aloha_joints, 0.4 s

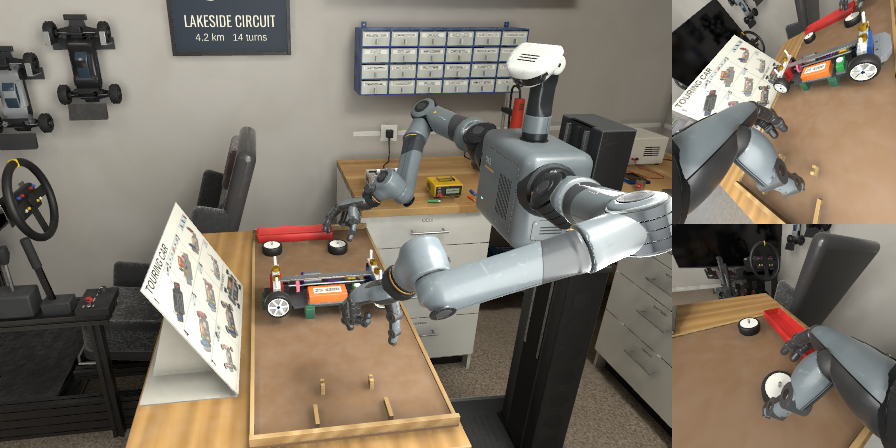R joints 61 91 -96 139 11 -63 153, 513 -230 72, 38 35 -86, 67 -74 0, 77, tips 17 0 124, 28 93 125, 6 93 124, -13 40 66. L joints 36 106 -54 98 -43 45 123, 512 373 147, 0 0 -100, -74 68 0, 73, tips 17 -2 123, 28 -91 125, 6 -92 124, -13 -40 66. Torso joints 657. Base. Camera 669 1166 737, -10 -91 -41, -99 10 1
[0.627, 1.851, -0.937, 1.715, -0.757, 0.782, 2.151, 0.76, 0.017, -0.002, 0.123, 0.028, -0.091, 0.125, 0.006, -0.092, 0.124, -0.013, -0.040, 0.066, 1.063, 1.581, -1.675, 2.427, 0.200, -1.103, 2.677, 0.80, 0.017, 0.000, 0.124, 0.028, 0.093, 0.125, 0.006, 0.093, 0.124, -0.013, 0.040, 0.066, 0.657, 0.000, 0.000, 0.000]

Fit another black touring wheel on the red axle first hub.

[0.628, 1.853, -0.937, 1.716, -0.758, 0.781, 2.151, 0.77, 0.017, -0.001, 0.123, 0.028, -0.092, 0.125, 0.006, -0.093, 0.124, -0.013, -0.040, 0.066, 0.999, 1.637, -1.678, 2.394, 0.049, -0.925, 2.720, 0.81, 0.017, -0.001, 0.124, 0.028, 0.093, 0.125, 0.006, 0.093, 0.124, -0.013, 0.040, 0.066, 0.657, 0.000, 0.000, 0.000]
